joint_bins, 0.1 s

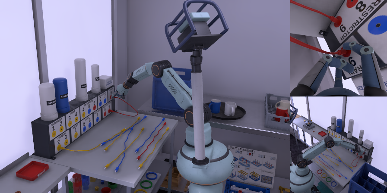R joints 32 44 69 41 24 -68, 685 -365 140, 66 -15 -73, 75 14 65, 35, tips 0 28 103, 24 6 144, -20 12 143. Torso joints 286. Base. Camera -282 1545 889, 33 -88 -33, -93 -36 2

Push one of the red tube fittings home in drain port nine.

129 126 134 147 125 109 65 128 128 128 127 129 128 128 128 128 128 128 128 128
